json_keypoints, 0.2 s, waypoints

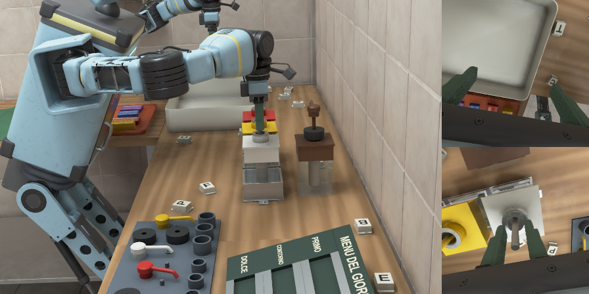R 518 -241 197, 1 0 -100, -1 -100 0, 28. L 383 404 291, 0 0 -100, -2 -100 0, 110. Base. Camera 481 -1792 684, -4 94 -33, 100 2 -6
{"right": {"points": [517.3, -240.3, 316.8, 518.8, -217.0, 196.7, 518.1, -264.7, 196.9]}, "left": {"points": [383.4, 404.3, 411.3, 382.0, 339.1, 291.5, 384.0, 468.9, 291.2]}, "base": [0.0, 0.0, 0.000]}

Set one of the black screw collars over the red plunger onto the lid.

{"right": {"points": [517.3, -240.3, 325.8, 518.8, -217.0, 205.7, 518.1, -264.7, 205.9]}, "left": {"points": [383.4, 404.3, 411.1, 382.0, 339.1, 291.3, 384.0, 468.9, 291.0]}, "base": [-0.2, -0.1, 0.000]}
